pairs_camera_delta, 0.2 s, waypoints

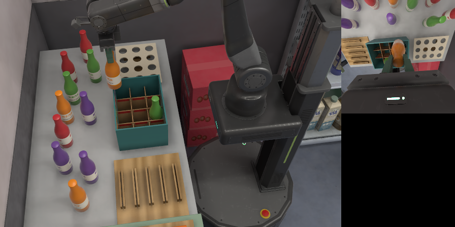R -205 -196 1320, 0 61 80, -14 -79 60, 27. Base. Camera 1238, 0 -61 -79

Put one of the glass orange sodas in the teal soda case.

position x=+40 y=+21 z=-25 rotation rx=+0.0 ry=+0.0 rz=+0.0 grip=-27 | base forward=+0 left=+0 turn_left=+0.0
